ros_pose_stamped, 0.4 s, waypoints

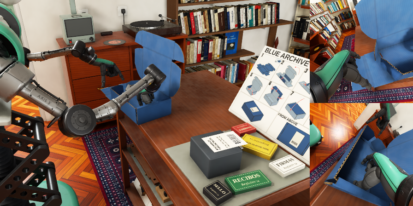R 570 -86 747, 14 2 -99, -9 100 0, 42, tips 17 8 124, 15 87 125, 6 43 74, -10 40 66, -22 39 60. L 510 186 787, 15 -33 -93, -97 -21 -8, 66, tips 15 9 124, 15 -102 125, 6 -43 74, -10 -40 66, -21 -39 60. Base. Camera 188 -1024 1298, 37 81 -46, 91 -42 -2
right_pose: {position: {x: 0.5695, y: -0.0857, z: 0.7474}, orientation: {x: -0.047, y: 0.996, z: 0.004, w: 0.070}}
right_gripper: {position: 0.0422}
right_thumb: {thumb_x: 0.0169, thumb_y: 0.0080, thumb_z: 0.1241}
right_index: {index_x: 0.0153, index_y: 0.0873, index_z: 0.1255}
right_middle: {middle_x: 0.0062, middle_y: 0.0432, middle_z: 0.0744}
right_ring: {ring_x: -0.0097, ring_y: 0.0402, ring_z: 0.0657}
right_little: {little_x: -0.0217, little_y: 0.0390, little_z: 0.0595}
left_pose: {position: {x: 0.5102, y: 0.1862, z: 0.7870}, orientation: {x: 0.761, y: -0.622, z: 0.163, w: 0.083}}
left_gripper: {position: 0.0662}
left_thumb: {thumb_x: 0.0152, thumb_y: 0.0089, thumb_z: 0.1239}
left_index: {index_x: 0.0152, index_y: -0.1015, index_z: 0.1249}
left_middle: {middle_x: 0.0062, middle_y: -0.0431, middle_z: 0.0743}
left_ring: {ring_x: -0.0100, ring_y: -0.0400, ring_z: 0.0662}
left_little: {little_x: -0.0214, little_y: -0.0391, little_z: 0.0598}
base: {forward: 0.0000, left: 0.0000, turn_left: 0.000}

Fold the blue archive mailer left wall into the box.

right_pose: {position: {x: 0.5686, y: -0.0870, z: 0.7346}, orientation: {x: -0.048, y: 0.997, z: 0.002, w: 0.064}}
right_gripper: {position: 0.0480}
right_thumb: {thumb_x: 0.0180, thumb_y: 0.0042, thumb_z: 0.1248}
right_index: {index_x: 0.0161, index_y: 0.0924, index_z: 0.1254}
right_middle: {middle_x: 0.0063, middle_y: 0.0427, middle_z: 0.0748}
right_ring: {ring_x: -0.0102, ring_y: 0.0402, ring_z: 0.0658}
right_little: {little_x: -0.0210, little_y: 0.0391, little_z: 0.0596}
left_pose: {position: {x: 0.4742, y: 0.2314, z: 0.7718}, orientation: {x: 0.713, y: -0.646, z: 0.247, w: 0.117}}
left_gripper: {position: 0.0600}
left_thumb: {thumb_x: 0.0154, thumb_y: 0.0045, thumb_z: 0.1248}
left_index: {index_x: 0.0152, index_y: -0.0958, index_z: 0.1260}
left_middle: {middle_x: 0.0062, middle_y: -0.0432, middle_z: 0.0732}
left_ring: {ring_x: -0.0100, ring_y: -0.0400, ring_z: 0.0647}
left_little: {little_x: -0.0214, little_y: -0.0391, little_z: 0.0583}
